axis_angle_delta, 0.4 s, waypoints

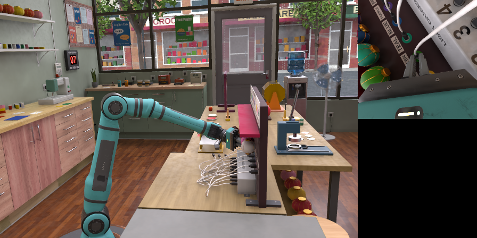R 818 226 134, 84 -50 -20, -2 34 -94, 10. Camera 837 -1277 611, -23 95 -22, 97 23 -4

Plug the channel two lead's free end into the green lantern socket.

position: 0.0 -0.1 -0.1; rotation: -0.16 -0.08 0.98 1.0; gripper: 2.2
